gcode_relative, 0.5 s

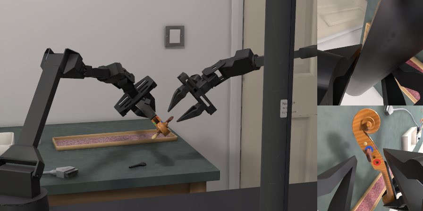R 412 22 148, 2 76 -65, 1 65 76, 40. L 592 60 121, 45 -58 -68, -1 76 -65, 26. Camera -1058 425 461, 96 -23 -18, -24 -97 -1

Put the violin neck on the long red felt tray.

T1 G91 G1 X-0.4 Y-29.7 Z25.5 A0.0 B0.2 C0.0 S39.9
T2 G91 G1 X-4.7 Y13.2 Z4.2 A8.5 B-2.6 C-12.2 S16.2
